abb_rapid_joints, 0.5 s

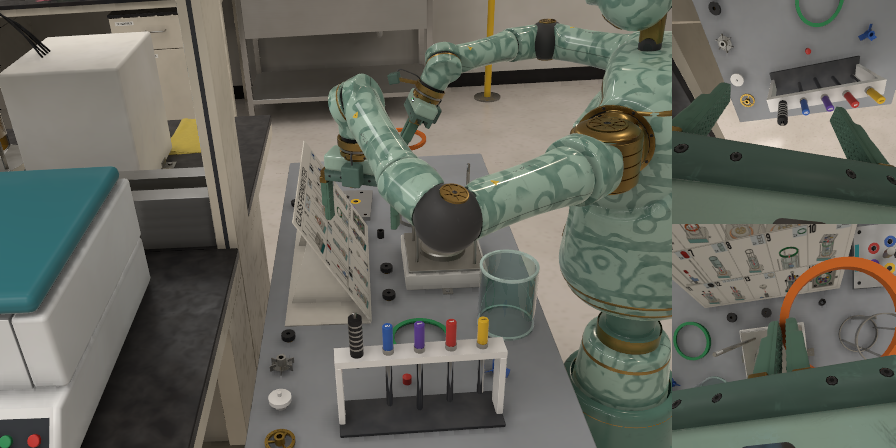R joints 92 30 -89 94 -128 79 9, 561 -70 302, 37 27 -89, 58 -81 -1, 6. L joints 92 70 -72 110 143 -132 9, 411 368 369, 0 1 -100, -99 -17 0, 110. Torso joints 399. Base. Camera -157 1298 982, 48 -72 -50, -85 -53 -6
T_ROB_R: MoveAbsJ [91.8,30.0,-88.6,94.3,-128.0,78.5,9.4], vmax, fine, tool0;
T_ROB_R: g_MoveTo 6.4;
T_ROB_L: MoveAbsJ [91.9,70.1,-72.4,110.2,142.8,-132.4,8.6], vmax, fine, tool0;
T_ROB_L: g_MoveTo 110.0;
Set_torso [399.3];
Set_base [0.0,0.0,0.0];

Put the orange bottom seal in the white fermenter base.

T_ROB_R: MoveAbsJ [91.7,33.2,-88.2,101.0,-125.8,77.5,4.7], vmax, fine, tool0;
T_ROB_R: g_MoveTo 0.0;
T_ROB_L: MoveAbsJ [91.9,70.1,-72.4,110.2,142.8,-132.4,8.7], vmax, fine, tool0;
